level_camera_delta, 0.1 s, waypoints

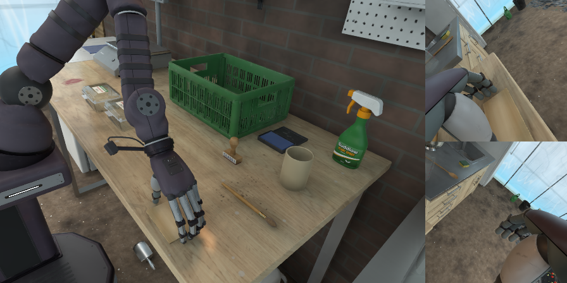R -278 33 257, 0 100 0, 63 0 -77, 114, tips 15 -24 137, 21 109 141, 4 109 141, -13 110 136, -28 111 118. L -71 481 428, 1 100 -1, -61 2 79, 114, tips 15 25 137, 21 -109 141, 4 -109 140, -13 -110 136, -28 -111 118. Camera 494, 3 54 84, 100 -5 0

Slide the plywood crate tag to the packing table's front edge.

R500500500500500500500 L499500500500501500500t500498501i500503500m500502501r500503500l500502501
